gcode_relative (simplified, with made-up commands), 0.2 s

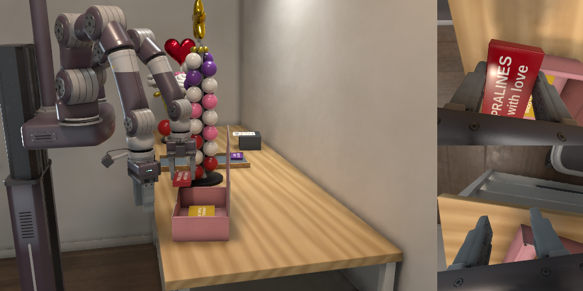R 235 -446 138, 0 0 -100, -34 94 0, 50. L 369 -168 117, 1 -2 -100, 98 -19 2, 57. Base. Camera 229 -1518 572, 19 95 -25, 98 -19 -1

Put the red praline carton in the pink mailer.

T2 G91 G1 X24.4 Y-46.5 Z-1.3 A-0.7 B-0.5 C0.0 S53.1
